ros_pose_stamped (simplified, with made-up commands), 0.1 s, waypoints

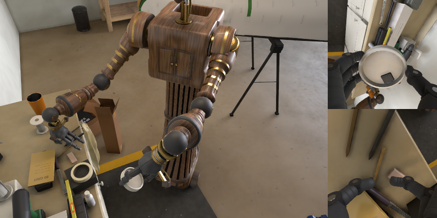R 560 -481 63, 0 2 -100, -19 98 2, 24, tips 0 -22 129, 23 103 129, 0 20 131, -23 101 131. L 759 72 376, 29 -54 -79, 76 -38 53, 78, tips 0 49 145, 23 -40 146, 0 -47 146, -23 -42 147. Camera 1135 326 1165, -66 -25 -70, -36 93 1
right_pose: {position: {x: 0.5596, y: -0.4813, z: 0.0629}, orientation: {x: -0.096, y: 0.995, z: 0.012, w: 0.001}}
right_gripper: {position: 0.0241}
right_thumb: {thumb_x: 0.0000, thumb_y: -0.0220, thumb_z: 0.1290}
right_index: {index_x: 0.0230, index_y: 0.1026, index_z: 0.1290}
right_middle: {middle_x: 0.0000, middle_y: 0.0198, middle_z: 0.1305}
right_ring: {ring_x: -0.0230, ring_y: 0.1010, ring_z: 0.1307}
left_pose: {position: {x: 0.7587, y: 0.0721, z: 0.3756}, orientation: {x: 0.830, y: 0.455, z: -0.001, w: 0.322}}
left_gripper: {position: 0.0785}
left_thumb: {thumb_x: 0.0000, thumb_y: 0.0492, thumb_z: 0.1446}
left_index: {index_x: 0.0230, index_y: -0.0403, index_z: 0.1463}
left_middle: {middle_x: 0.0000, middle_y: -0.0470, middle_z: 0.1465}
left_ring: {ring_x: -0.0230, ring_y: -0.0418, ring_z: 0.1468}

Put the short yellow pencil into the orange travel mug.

right_pose: {position: {x: 0.5595, y: -0.4825, z: 0.0614}, orientation: {x: -0.095, y: 0.995, z: 0.011, w: 0.001}}
right_gripper: {position: 0.0242}
right_thumb: {thumb_x: 0.0000, thumb_y: -0.0214, thumb_z: 0.1287}
right_index: {index_x: 0.0230, index_y: 0.1026, index_z: 0.1291}
right_middle: {middle_x: 0.0000, middle_y: 0.0203, middle_z: 0.1311}
right_ring: {ring_x: -0.0230, ring_y: 0.1022, ring_z: 0.1299}
left_pose: {position: {x: 0.7587, y: 0.0719, z: 0.3770}, orientation: {x: 0.829, y: 0.456, z: -0.004, w: 0.325}}
left_gripper: {position: 0.0635}
left_thumb: {thumb_x: 0.0000, thumb_y: -0.0031, thumb_z: 0.1287}
left_index: {index_x: 0.0230, index_y: -0.0115, index_z: 0.1404}
left_middle: {middle_x: 0.0000, middle_y: -0.0170, middle_z: 0.1425}
left_ring: {ring_x: -0.0230, ring_y: -0.0118, ring_z: 0.1408}
